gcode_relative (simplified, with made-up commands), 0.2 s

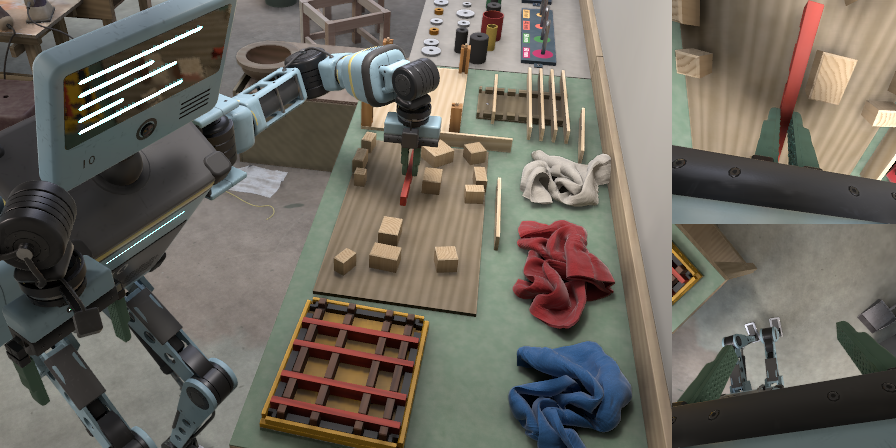R 413 -277 273, 0 0 -100, 0 -100 0, 110. L 369 551 81, 1 0 -100, 91 41 1, 10. Base. Camera 999 -546 930, -47 63 -62, 80 60 -1

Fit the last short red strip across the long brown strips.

T2 G91 G1 X13.8 Y-37.2 Z18.5 A-0.1 B-0.2 C-9.3 S0.3
